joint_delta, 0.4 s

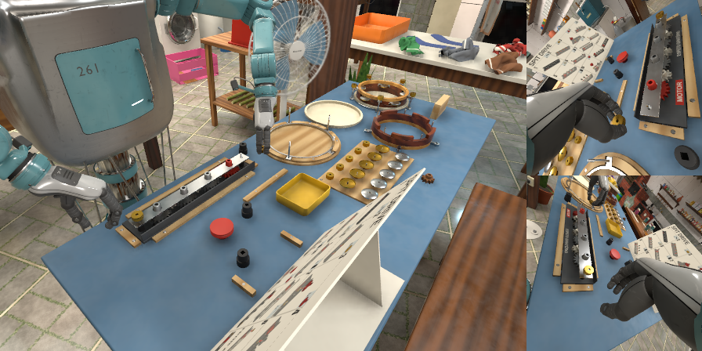R joints 91 72 -118 134 46 -35 32, 353 -206 107, 0 0 -100, 67 75 0, 30, tips 15 24 124, 24 69 125, 6 69 125. L joints 56 75 -82 121 59 -34 9, 389 259 72, 0 0 -100, -71 70 0, 18, tips 15 -31 124, 24 -63 126, 6 -64 125. Torso joints 356. Base. Camera 883 -347 560, -50 62 -60, 77 63 1

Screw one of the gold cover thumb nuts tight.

R466359532497468464541500t500500500m500500500 L489509507611438450556486t501485495i499508498m500509497 B500500500
